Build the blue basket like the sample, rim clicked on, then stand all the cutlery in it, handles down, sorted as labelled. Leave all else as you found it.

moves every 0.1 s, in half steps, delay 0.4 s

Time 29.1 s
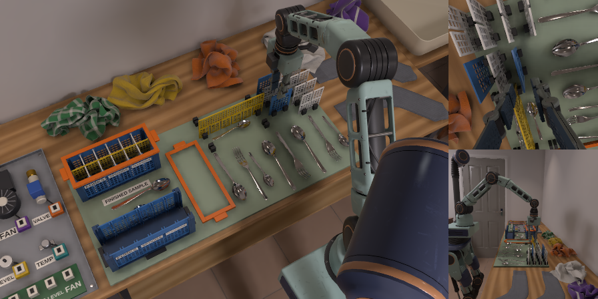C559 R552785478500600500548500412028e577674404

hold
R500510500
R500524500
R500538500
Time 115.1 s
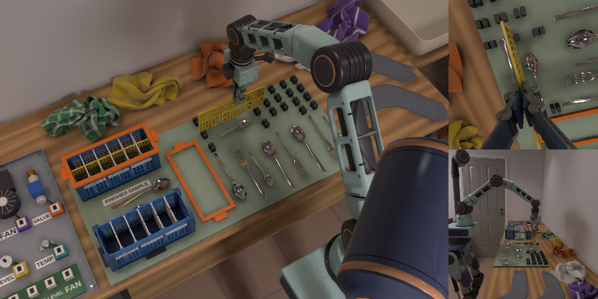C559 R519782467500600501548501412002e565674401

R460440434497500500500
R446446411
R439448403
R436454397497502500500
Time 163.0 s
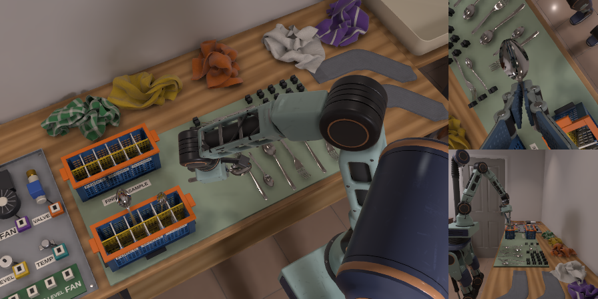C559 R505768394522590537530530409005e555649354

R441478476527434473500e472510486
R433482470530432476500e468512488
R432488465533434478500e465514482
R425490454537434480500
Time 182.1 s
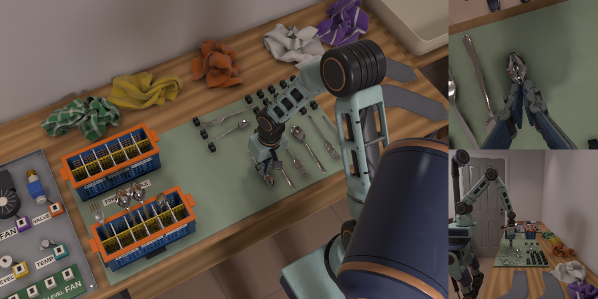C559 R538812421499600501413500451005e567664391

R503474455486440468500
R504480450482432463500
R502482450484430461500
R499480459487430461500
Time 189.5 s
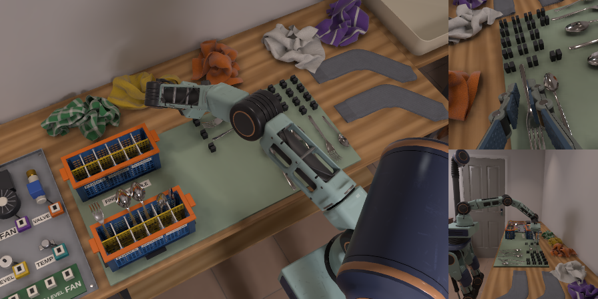C559 R510801470567564537548500412016e525714399

hold
R500508500
R500522500
R499538501
R499550501
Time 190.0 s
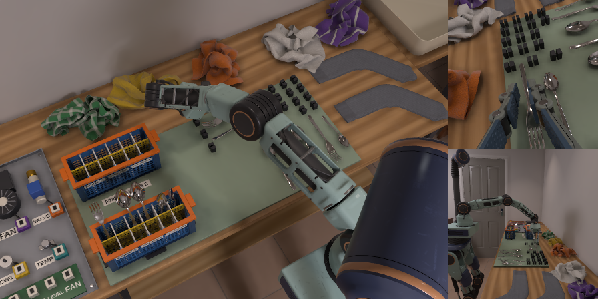C559 R510801470567564537548501412016e525714399

R499548501
R501534501
R500518500
R500506500
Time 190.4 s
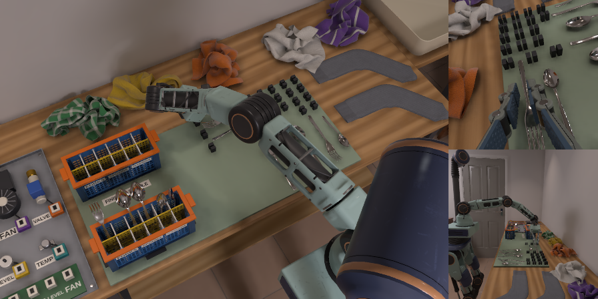C559 R510807470567564537548500412016e524720400

hold
R500500500
hold
R500500500500500500484
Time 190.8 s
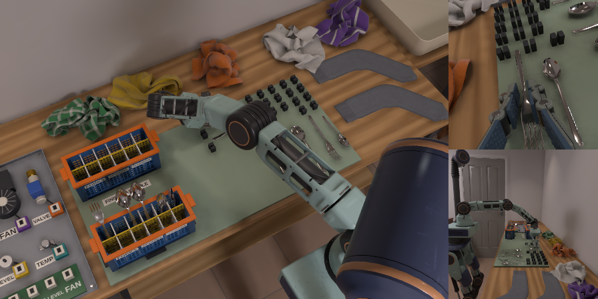C559 R510813471567564537548501412016e523724400

hold
hold
hold
hold
hold
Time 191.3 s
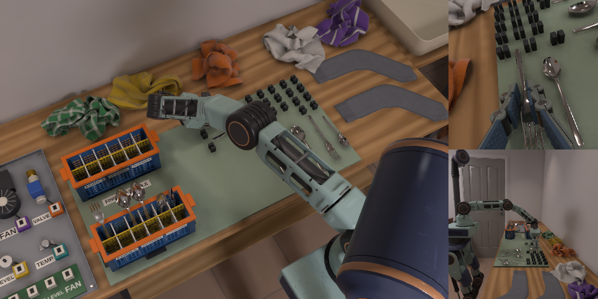C559 R510813471567564537548501412008e523724400

R500492500
R500478500
R500456497
R498434493500502503500e513446504
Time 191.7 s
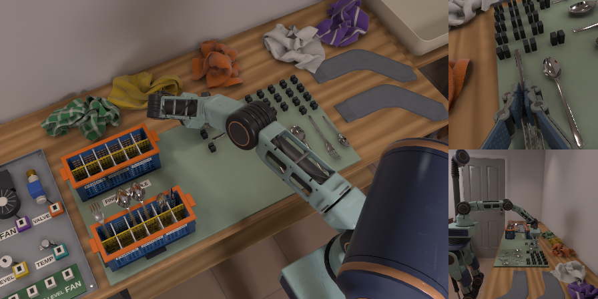C559 R510813471567564537548501412006e523724400

R491426474502508510500
R484430443504516517500
R474438412506522524500
R467438396507526528500
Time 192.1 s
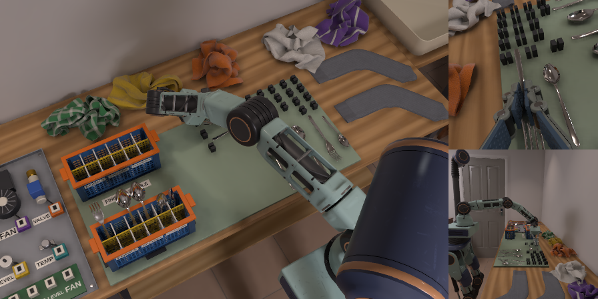C559 R509804470567564537548501412006e525716400

R467440390507528531500
R464440387507530534500
R461444390507530534500
R457446389509532535500
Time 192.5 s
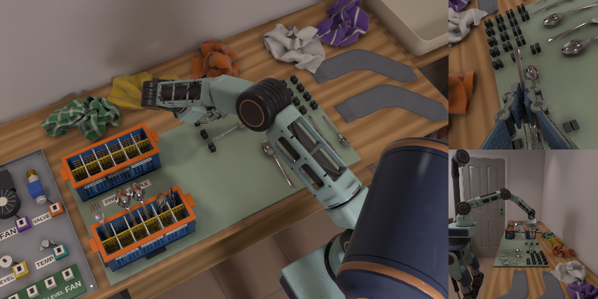C559 R504790453560574532534513407006e529694395

R454448389508532536500e534430453
R450450391508532536500
R446452390508534539500
R440456390509534541500
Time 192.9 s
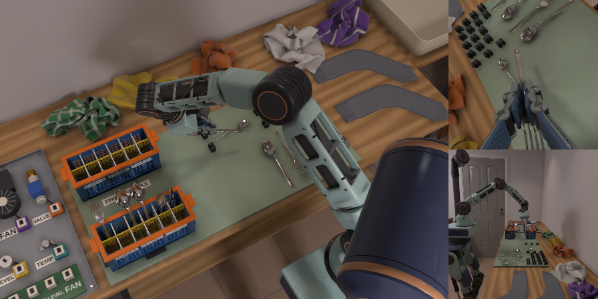C559 R496777429545585527508526404006e536674384

R438460393511534542500
R433464395511536542500
R428468398511538545500
R422474398512538546500
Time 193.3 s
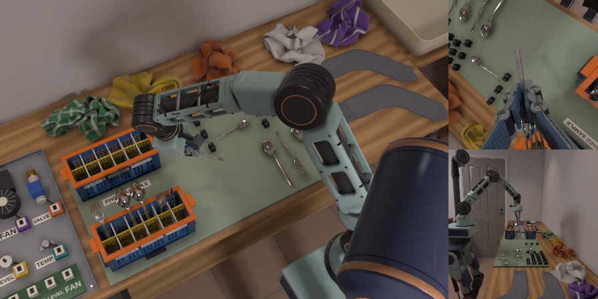C559 R484767405524594525477531408006e543661371

R418480402512540546500
R413484406513542549500
R413490417513538549500e478502453
R420494428512534543500
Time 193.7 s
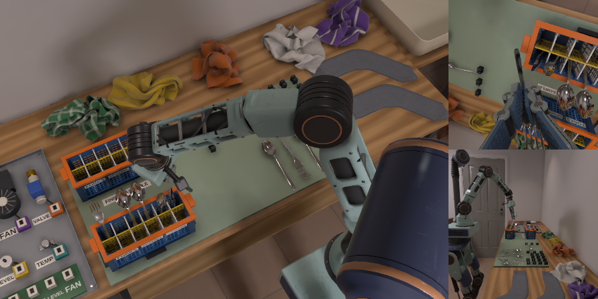C559 R469760383500595531444526422006e547653357

R431502451509528535500
R442512483506520524500
R462516509502510513500
R480514520
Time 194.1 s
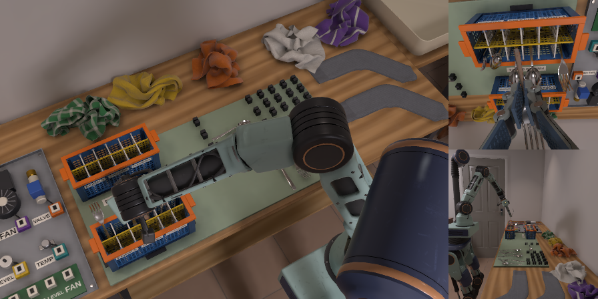C559 R451757364479588543418508444006e541654346

R492508515500500503500
hold
hold
R500498500
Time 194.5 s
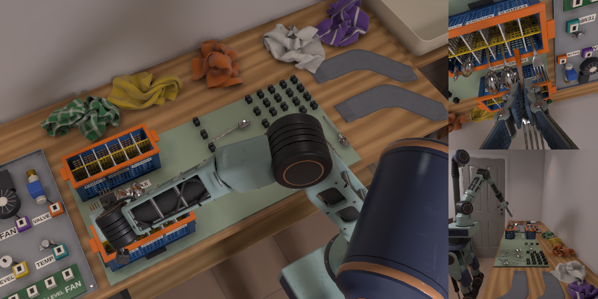C559 R441760363473584547412499452006e535658344

hold
hold
hold
R500514500
R500532500
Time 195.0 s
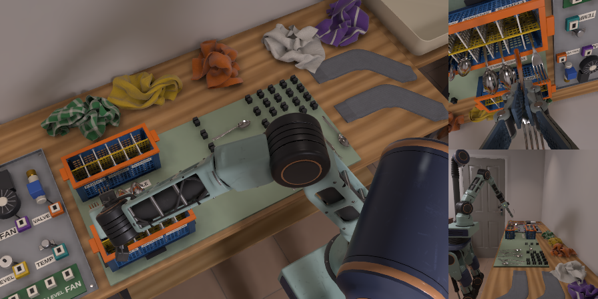C559 R441760364473584547412499452006e535658344

R501554499
R501570496
R501576499
R501570499
R501560499
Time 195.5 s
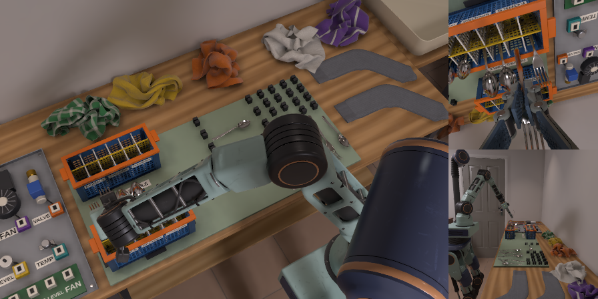C559 R441765364473584548412499452006e532660344

R501548499
R501532499
R503520500
R500508500
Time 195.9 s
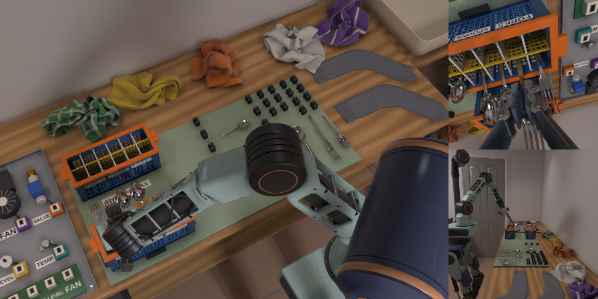C559 R441781363473584548412499452006e525666342

R500502500
hold
hold
R500500500500500500510
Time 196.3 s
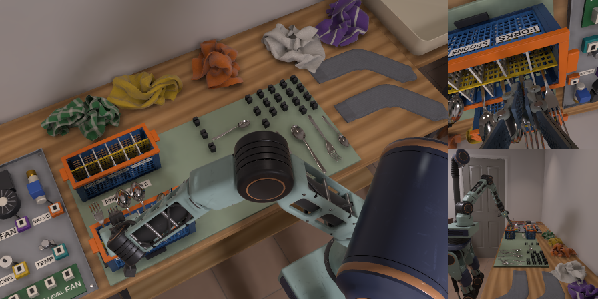C559 R441787363473584547412499452006e522668342

hold
hold
hold
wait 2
R501492496
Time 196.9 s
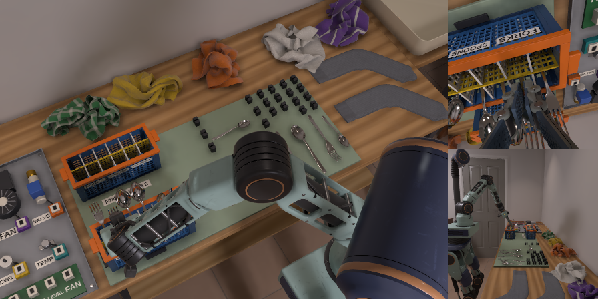C559 R441787363473584547412499452006e522668342

R507480490
R515464481
R526448475500500497500
R546454490497500489500
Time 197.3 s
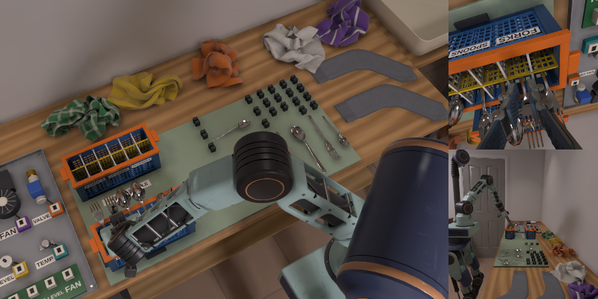C559 R441787363473584547412499452016e523668342

R576482526490500478500e542470540
R595506556484498470500
R603516568481498470500
R607520569480500471500
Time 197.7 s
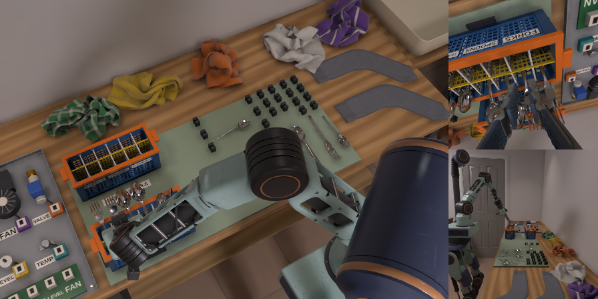C559 R447777359475585547413501452016e530661341

R610520569480500474500
R609520571479500478500
R606518571478500486500
R606518571478500491500
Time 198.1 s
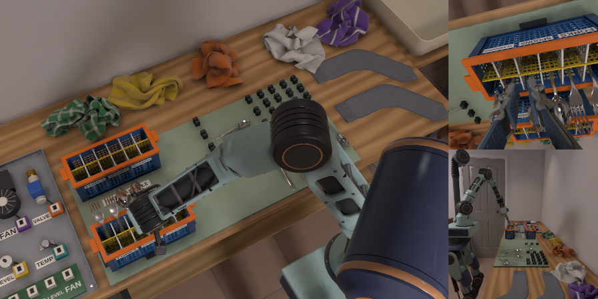C559 R469780372494593535415513449016e539656353

R607518572480502495500
R604518569484502499500
R604518569487502502500
R604516569489502506500
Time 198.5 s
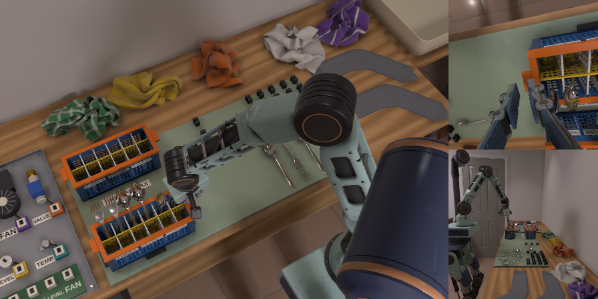C559 R493784388504598520417514447016e551653363

R604516569492502509500e568498532
R604518569496504507500e567500530
R603518571500506508500
R606518571503506508500
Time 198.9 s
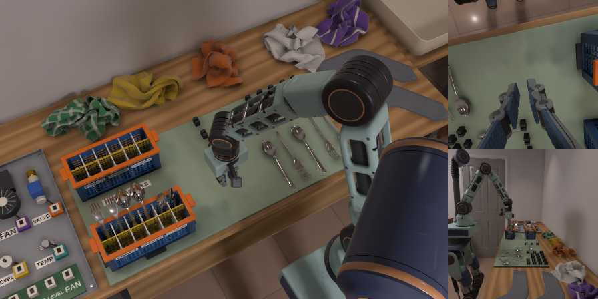C559 R516788403502600509416506447016e564651370

R606516571507506507500
R600516568509508505500
R588514560510508504500
R574516550509506502500
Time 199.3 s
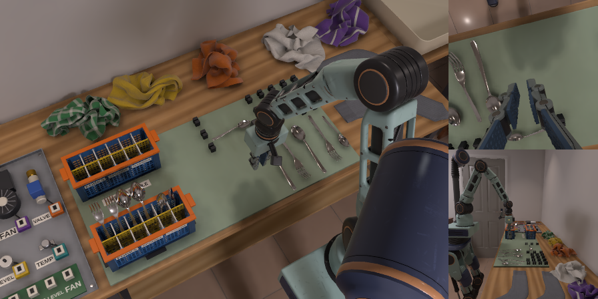C559 R539792419495600508414500450016e579652376

R554524535507504501500
R529526521
R512524508
R501514501
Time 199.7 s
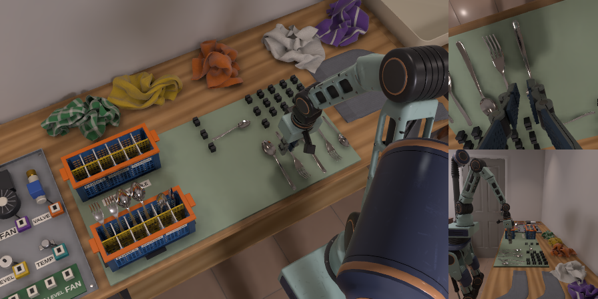C559 R559796432492599514411499454016e589654380

hold
R500502500
hold
hold
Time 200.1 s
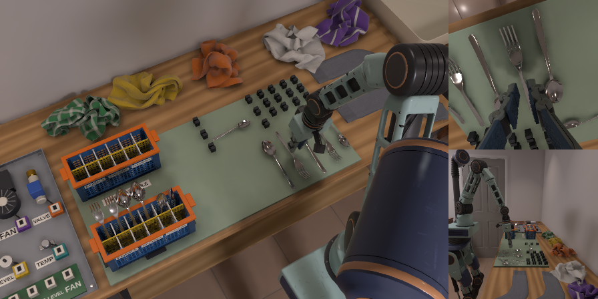C559 R563801435492598515411500455016e590656385

hold
R499514501
R499532504501500501500
R502546504
R501550501501500499500
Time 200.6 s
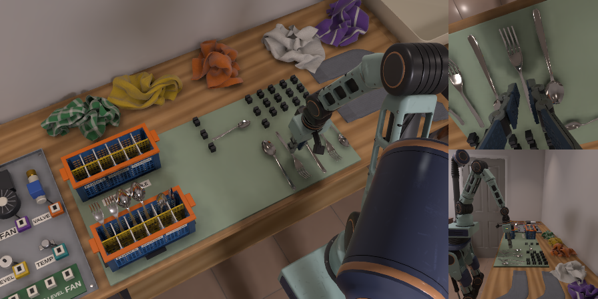C559 R563801435492598516411500455016e589656385

R500542500
R499526501
R501510501
hold
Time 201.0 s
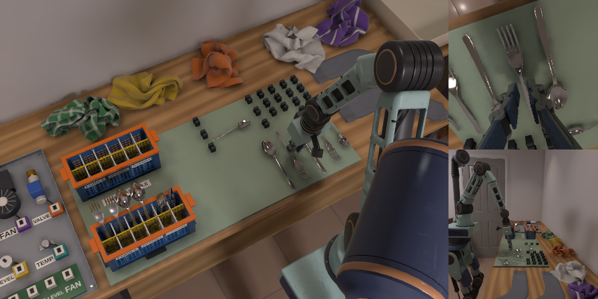C559 R563809435491598516411500455016e585662392

hold
hold
R500500500500500500484
hold
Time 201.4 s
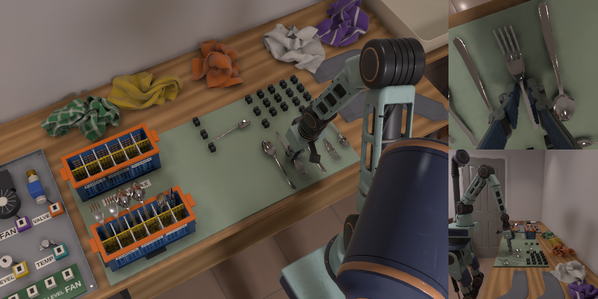C559 R563814436492598516411500455016e583664394

hold
hold
hold
hold
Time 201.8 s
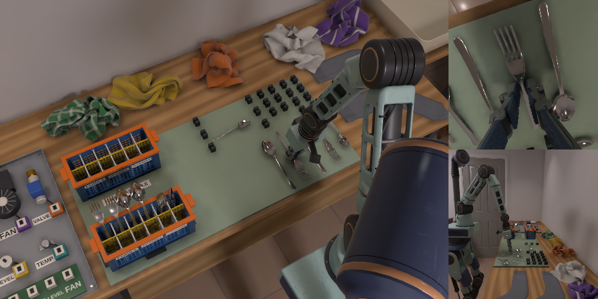C559 R563814436492598517411500455007e583664394

R500490500
R500474500
R498452496499498499500
R492432490499492499500
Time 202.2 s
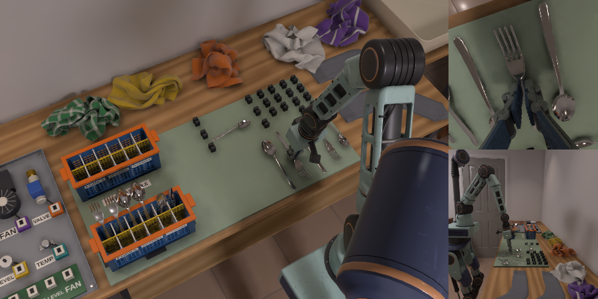C559 R563814436492598517411500455007e583664394

R479432476497474492500
R461448454492450482500
R447462439487434475500
R442466432487426472500e472488477
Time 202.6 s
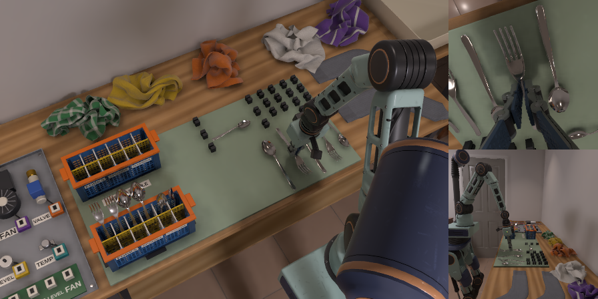C559 R562804435493598516412501452006e587658387

R441466431488424471500e469492483
R441468431488422471500e464494484
R440468432491422471500e458496484
R440468432494424471500
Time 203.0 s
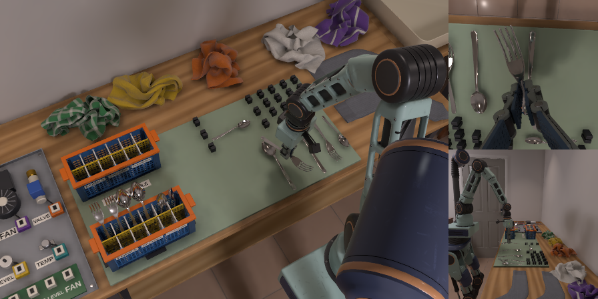C559 R552794422504600508443509418006e583653378

R438468434497424470500
R436472437500424473500
R433472437503424473500
R433472437506422473500
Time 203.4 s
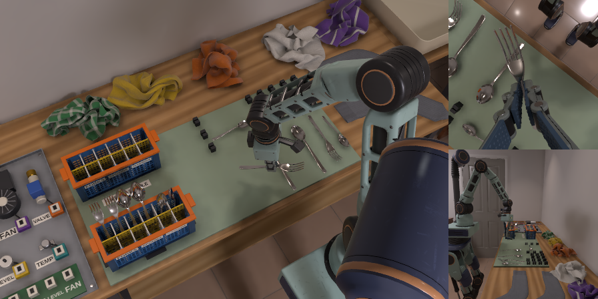C559 R539786407522597511501511401006e573651374

R430472440509422475500
R427474440513424477500
R425474440516424479500
R422474441519422482500e447512472
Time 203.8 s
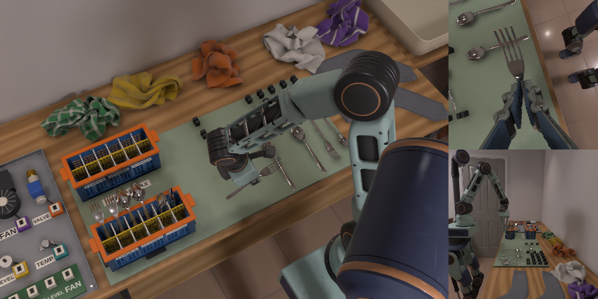C559 R524780394531590530557507418006e562652370

R419474441525422484500e447514469
R416476441528424490500e450514463
R412476442528424493500e454512459
R409476443531424495500e457512458
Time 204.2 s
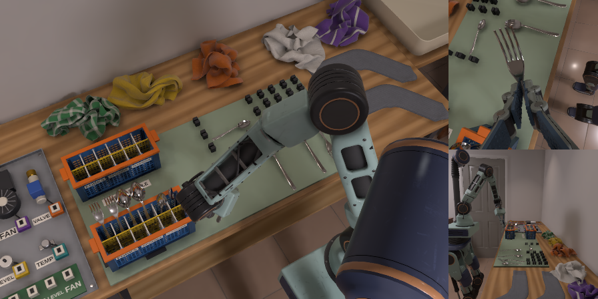C559 R507774380521580556594501465006e550654365

R405478441534424501500e458516460
R399478442536426508500e460520464
R392478441536426516500e457524467
R389480441535430524500e452530473
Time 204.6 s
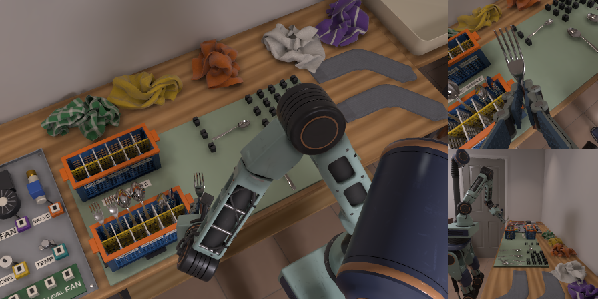C559 R488768367487564575598496521006e539658356

R393482442533434527500e451538480
R398484446531438528500e453542490
R410490460525450523500e459542498
R427504483516466515500
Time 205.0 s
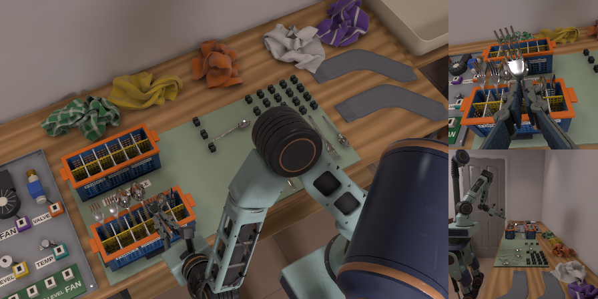C559 R465763354440539570574492567006e529663349

R446514503509482508500
R467514513
R484510512
R495504509
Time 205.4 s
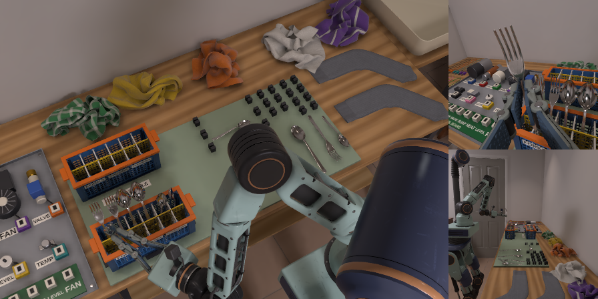C559 R445761344414516548547486587006e520672347

hold
hold
hold
hold
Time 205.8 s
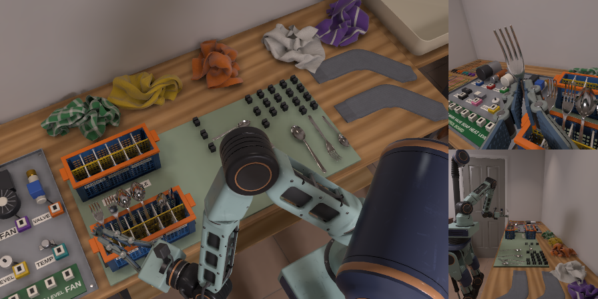C559 R441763346412514546544485589006e517675349

R500514500
R499528501
R497548503
R499564504499500501500
R499570501
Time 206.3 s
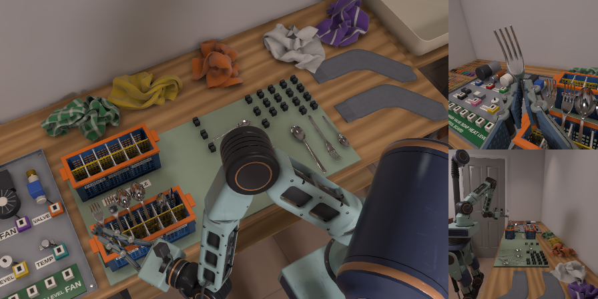C559 R441763346412514546544486588006e517676349

R499568501
R500556503
R500544503e480534477
R500528503500500500500e487520475
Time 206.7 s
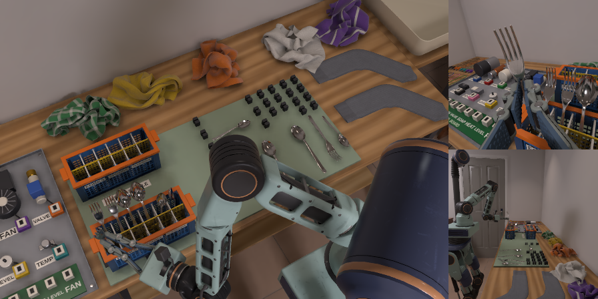C559 R440775347412513546545486588006e509687348

R500516500
R500506500500500500500
hold
hold
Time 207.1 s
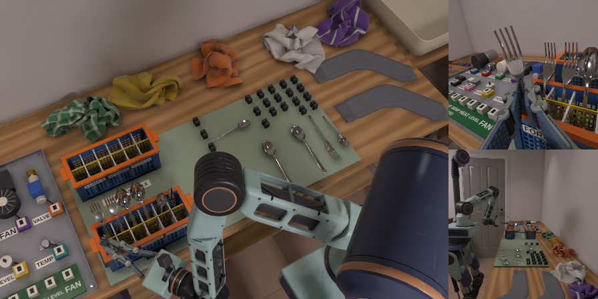C559 R440786347412513546544487589006e504695345

R500500500500500500510
hold
hold
hold
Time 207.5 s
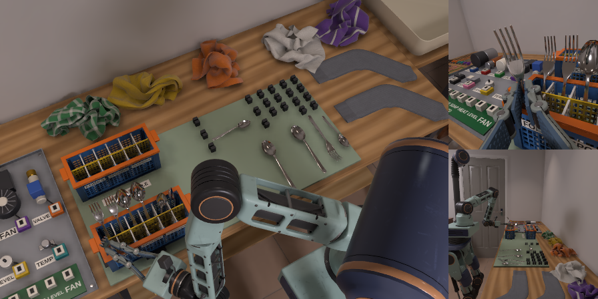C559 R440788347412513546544487589006e503696344

R508500497e501496487
R523496489e502490467
R543492482500502500500e504484450
R563488481501506499500e507482442
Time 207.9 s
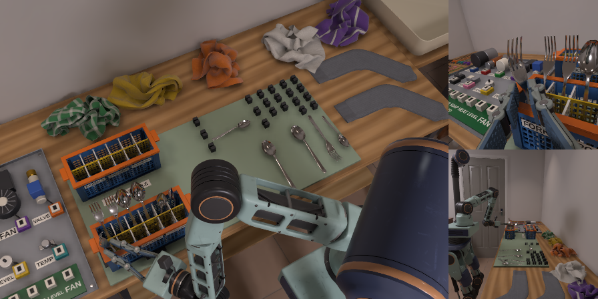C559 R440788347412513546544487589017e503696344

R577488504503518494500e509478463
R583488548505536486500
R587488586505550480500
R592486601504558477500
